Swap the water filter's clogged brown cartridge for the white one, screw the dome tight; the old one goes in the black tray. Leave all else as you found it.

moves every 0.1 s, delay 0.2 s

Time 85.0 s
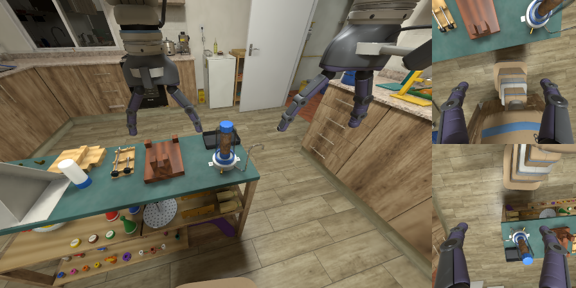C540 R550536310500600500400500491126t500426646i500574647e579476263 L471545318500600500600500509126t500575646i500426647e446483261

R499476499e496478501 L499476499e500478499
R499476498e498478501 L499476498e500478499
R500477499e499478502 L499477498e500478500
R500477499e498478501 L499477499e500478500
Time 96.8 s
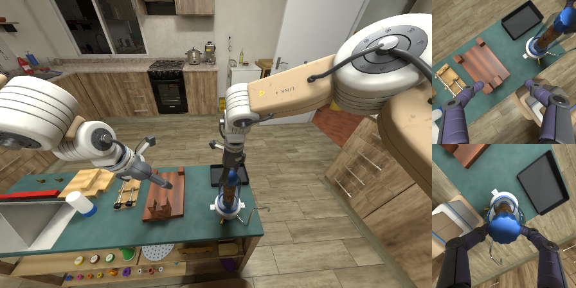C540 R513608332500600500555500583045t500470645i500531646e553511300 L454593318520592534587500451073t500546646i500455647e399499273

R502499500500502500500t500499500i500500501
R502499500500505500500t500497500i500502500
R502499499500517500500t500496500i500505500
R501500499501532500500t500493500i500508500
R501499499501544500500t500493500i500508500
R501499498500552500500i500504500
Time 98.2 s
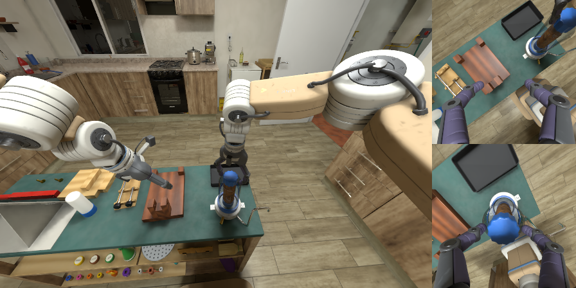C540 R513608332500600500583500444063t500460646i500540646e557520304 L454593318520592534587500451073t500546646i500455647e399499273

R501498498500556499500
R501498498500555500500e497501500
R501499499500555500500
R501499499500556500500e498501500
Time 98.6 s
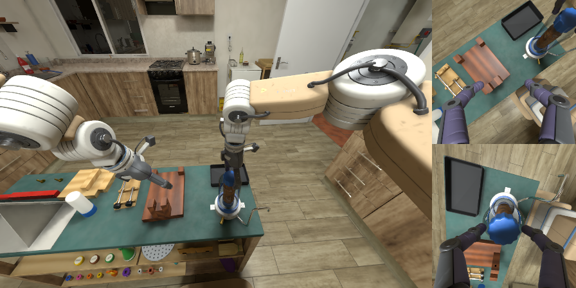C540 R513608332500600500516500401063t500460646i500540646e557520304 L454593318520592534587500451073t500546646i500455647e399499273

R501499498500556500500e497501500
R501498498501555500500e498501500
R501499498500556500500e498501500
R501499499500556500500e497499499
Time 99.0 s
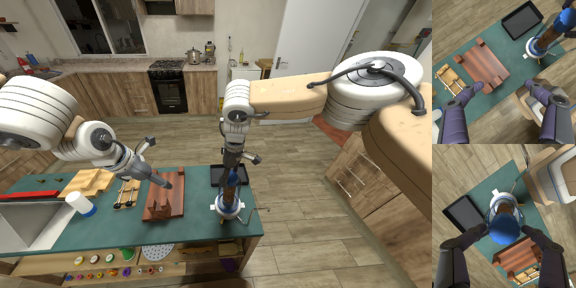C540 R513608332500600500441500419063t500460646i500540646e557520304 L454593318520592534587500451073t500546646i500455647e399499273

R501499499500556500500
R501499499500554500500e498502500
R502499499500547500500
R501498499500536500500e498501500
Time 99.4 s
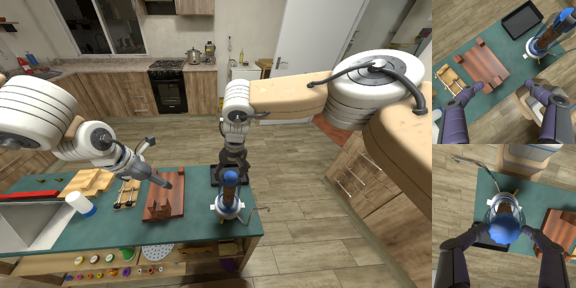C540 R513607332500600500401500485063t500460646i500540646e557520304 L454593318520592534587500451073t500546646i500455647e399499273

R501499498500521500500
hold
hold
hold
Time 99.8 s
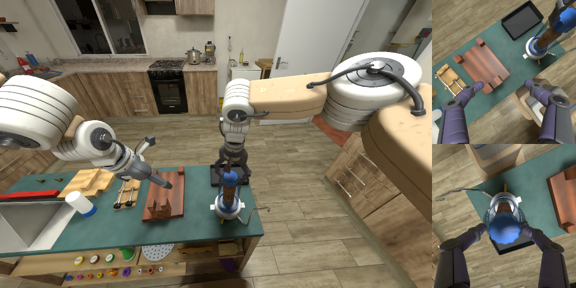C540 R513608332500600500407500537063t500460646i500540646e557521304 L454593318520592534587500451073t500546646i500455647e399499273

Rt500505500i500495500
R500499498500499500500
R500499498500498500500t500505500i500495500
R500499498t500505500i500495500
R500499498500498500500t500505500i500495500
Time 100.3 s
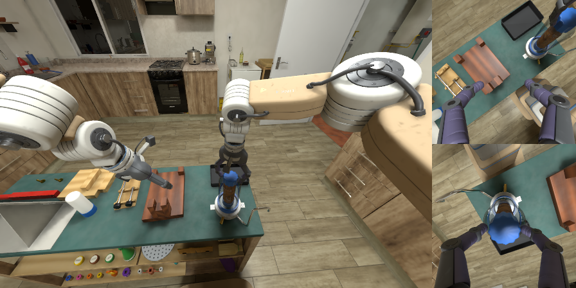C540 R513608332500600500407500537057t500463646i500537646e556521304 L454593318520592534587500451073t500546646i500455647e399499273

R501499499500498500500t500505500i500495500
R501498499t500501500i500499500
R501498499501496500500t500515496i500478494
R501499499501483501500t500530489i500457482
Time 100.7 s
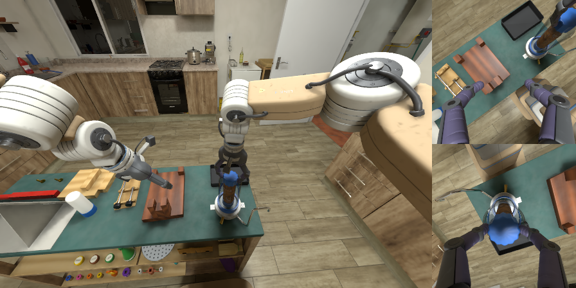C540 R513608332501600500406501535049t500467646i500533646e556521304 L454593318520592534587500451073t500546646i500455647e399499273

R501499499500468501500t500541481i500446469
R501498499500455500500e494490496
R500498499500447500500t500540481i500446468
R500498499500444500500
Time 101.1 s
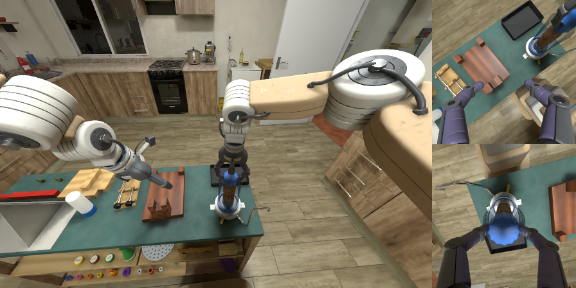C540 R513608332500600500401500512045t500469645i500530646e557520304 L454593318520592534587500451073t500546646i500455647e399499273

R500498499500443500500
R500498498500443500500
R500498498500441500500
R500498498500443500500
